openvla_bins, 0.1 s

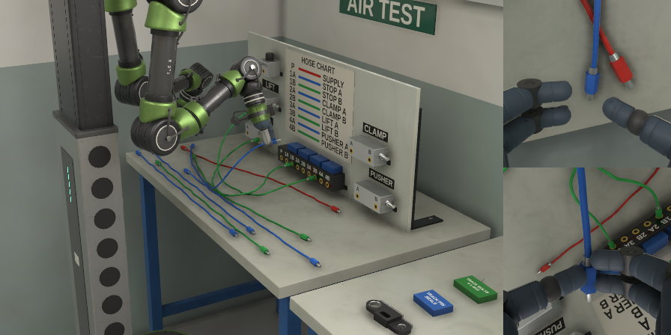R 55 -71 2238, 29 71 64, -11 -64 76, 3, tips 0 -9 127, 12 11 131, -12 12 132. L -223 -121 2807, 15 90 41, -99 12 9, 24, tips 0 21 130, 12 -20 131, -12 -20 131. Base. Camera 1776, -1 -94 -35

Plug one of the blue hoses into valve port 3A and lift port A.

128 128 128 128 128 128 0 128 128 128 128 128 128 128 128 128 128 135 130 128 128 128 50 128 128 128 128 128 128 128 128 128 128 128 128
